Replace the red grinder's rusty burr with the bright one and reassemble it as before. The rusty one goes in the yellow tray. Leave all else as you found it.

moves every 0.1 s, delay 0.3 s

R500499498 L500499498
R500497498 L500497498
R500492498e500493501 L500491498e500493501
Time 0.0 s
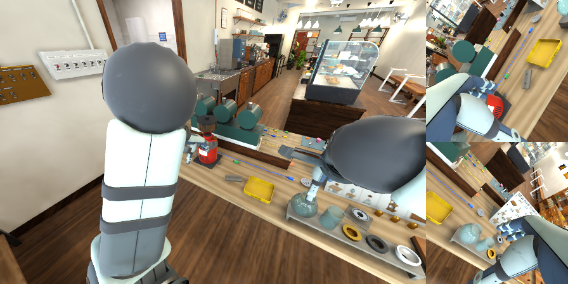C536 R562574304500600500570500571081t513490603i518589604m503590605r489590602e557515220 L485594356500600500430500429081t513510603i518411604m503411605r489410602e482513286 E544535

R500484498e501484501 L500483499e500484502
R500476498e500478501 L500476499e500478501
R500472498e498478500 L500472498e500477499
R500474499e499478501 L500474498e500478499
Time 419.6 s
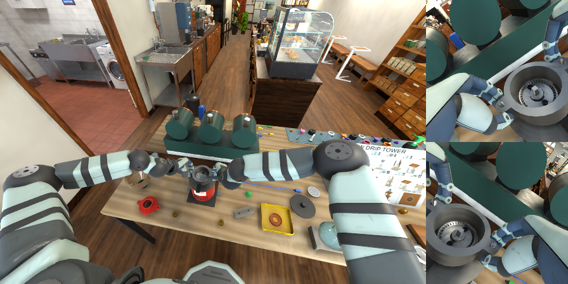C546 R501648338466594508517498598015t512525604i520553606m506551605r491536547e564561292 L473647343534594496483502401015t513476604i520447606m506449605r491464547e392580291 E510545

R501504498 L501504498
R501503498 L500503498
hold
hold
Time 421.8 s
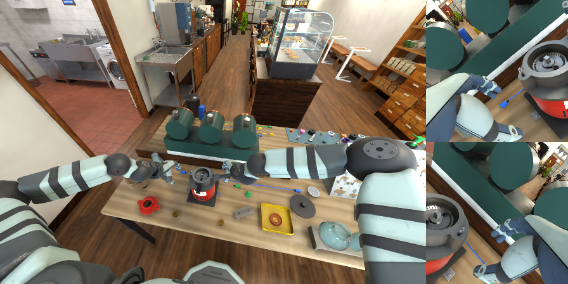C546 R516644337476597503503497600050t513508605i520571606m506571605r492534555e577556287 L455645337524597497481502402064t513499605i520422606m506423605r491466555e383578278 E510545

R537536497500490492500 L460528481501501508500
R537535497500490492500e514521496 L461528482501502508500
R533531497500491493500e512519496 L465525484501502507500
R528527497501492494500e508515497 L470522486501501506500
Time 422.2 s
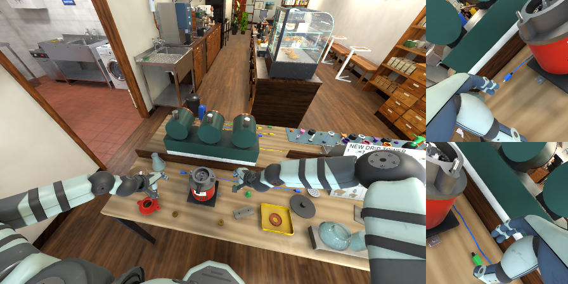C546 R532660335487599501487497599050t513508605i520571606m506571605r492534555e586563285 L437658330512599498479501402080t513507604i520414605m506415605r491466555e377580264 E510545

R519518498501494496500e505511498 L479515490501500504500
R512511498500497498500 L487509493501500502500
R506504498500499499500 L494503496
hold
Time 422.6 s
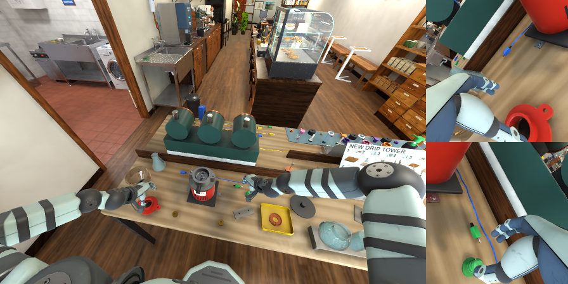C546 R546673334498600500474500597050t513508605i520571606m506571605r492534555e590571283 L422669324502600499477500403080t513507604i520414605m506414605r491466555e374581256 E510545

hold
hold
hold
hold
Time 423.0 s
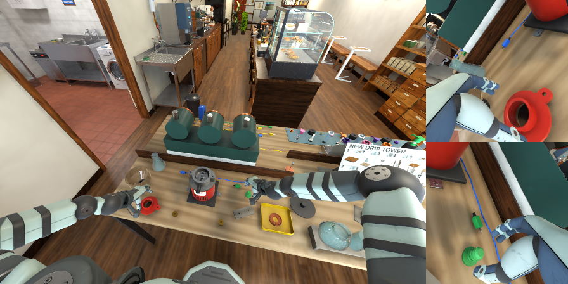C546 R549676334500600500472500596050t513508605i520571606m506571605r492534555e592572283 L418671322500600500477500403080t513507604i520414605m506414605r491466555e374580254 E510545

R500500499
R500500500
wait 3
R501503499t500503500i500498500m500496500
R501508499t500505500i500497500m500495500
R500515500m500495500
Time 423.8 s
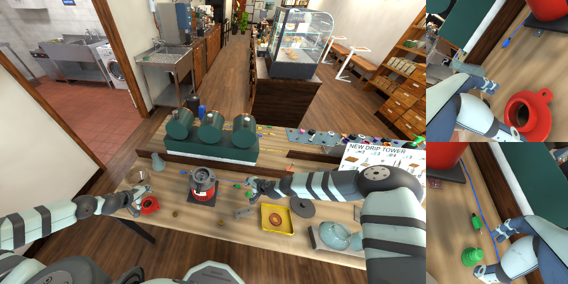C546 R549676334500600500472500596050t513508605i520571606m506571605r492534555e591572283 L418671322500600500477500403080t513507604i520414605m506414605r491466555e374580254 E510545

R500518500t500504500i500496500m500495500
R500516500t500504500i500495500m500495500
R501511499t500504500i500494500m500495500
R500505499t500504500i500494500m500495500
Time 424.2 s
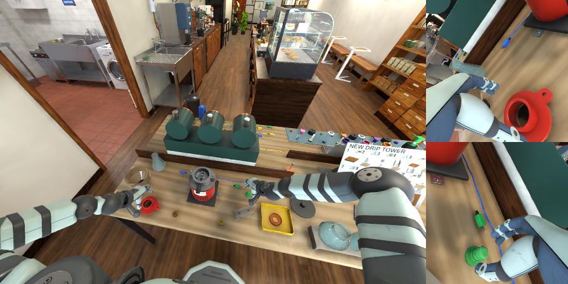C546 R548681334500600500472500596042t513512605i520568606m506566605r492534555e590575284 L418671322500600500477500403080t513507604i520414605m506414605r491466555e374580254 E510545

R501502498t500504500i500493500m500495500
Rt500505500i500493500m500495500
Rt500505500i500493500m500495500
Rt500505500i500493500m500495500
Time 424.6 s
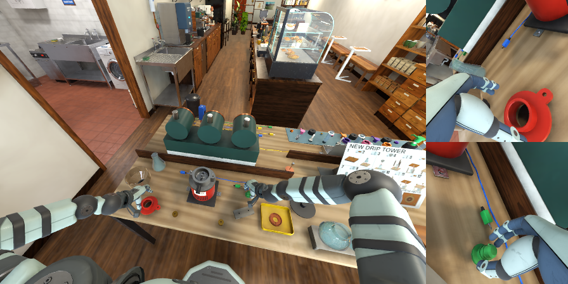C546 R548685334500600500472500596031t513516605i520561606m506559605r492534555e589579285 L418671322500600500477500403080t513507604i520414605m506414605r491466555e374580254 E510545

Rt500505500i500493500m500495500
Rt500505500i500493500m500495500
Rt500505500i500493499m500495500
Rt500502499i500497499m500499499
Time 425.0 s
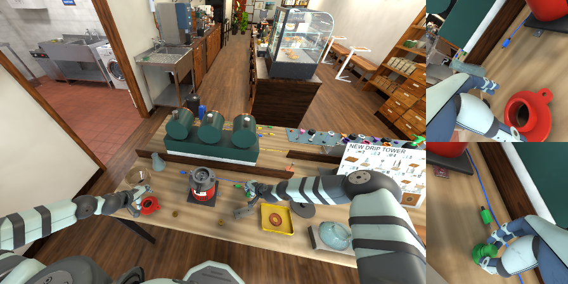C546 R549685334500600500472500596018t513522605i520552606m506553605r492534555e589579285 L418671322500600500477500403080t513507604i520414605m506414605r491466555e374580254 E510545

R501499499t500509497i499496498m499497498r500500499
R501495499t501516495i498494497m499494497r500500497
R500489499t502519494i498492497m499492497
R498479499m500492496
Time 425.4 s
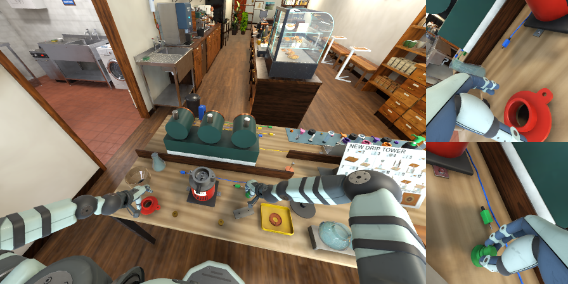C546 R549685334500600500472500596014t513523605i521548606m506551605r492534555e589579285 L418671322500600500477500403080t513507604i520414605m506414605r491466555e374580254 E510545

R494471499i498491497m500491496r500500498
R484462501r500500498
R475455501r500500498e491471502
R469452501e487469502
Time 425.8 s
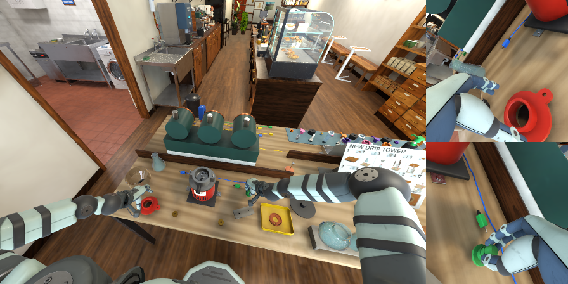C546 R548679334500600500472500596011t513526604i520548606m505551605r492534552e590576284 L418671322500600500477500403080t513507604i520414605m506414605r491466555e374580254 E510545

R467452501r500500498e482469503
R467452501e478468502
R467452501e476468501
R467452501r500501498e475471500
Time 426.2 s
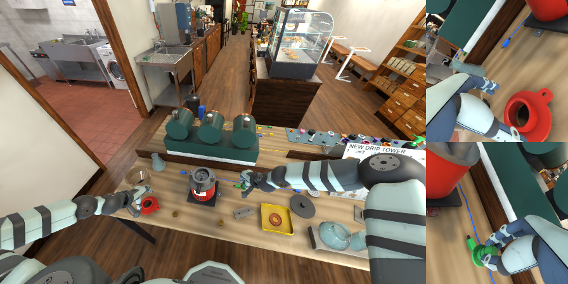C546 R537661335500600500472500596011t513526604i520547606m505550605r492534550e587564284 L418671322500600500477500403080t513507604i520414605m506414605r491466555e374580254 E510545

R466454501
R462458502
R457466503
R451483503500500499500r500501499
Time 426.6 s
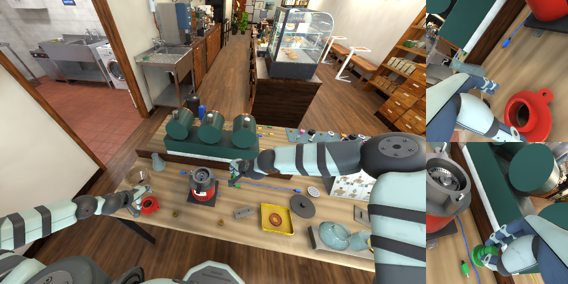C546 R523641337500600500472500596011t513526604i520547606m505550605r492534548e578550285 L418671322500600500477500403080t513507604i520414605m506414605r491466555e374580254 E510545

R447499503
R450512502
R459516502
R472514501500500501500 L502499499
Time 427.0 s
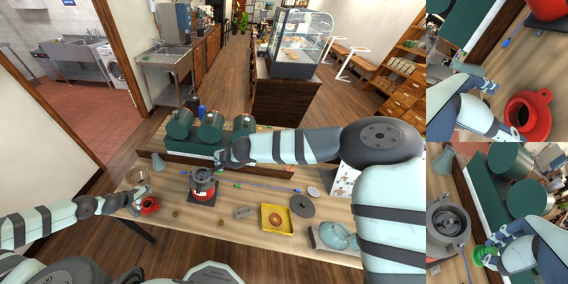C546 R504630339500600500472500596011t513526604i520547606m505550605r492535547e563543286 L418671322500600500477500403080t513507604i520414605m506414605r491466555e374580255 E510545

R484508500
R494503499e494509503
hold
hold
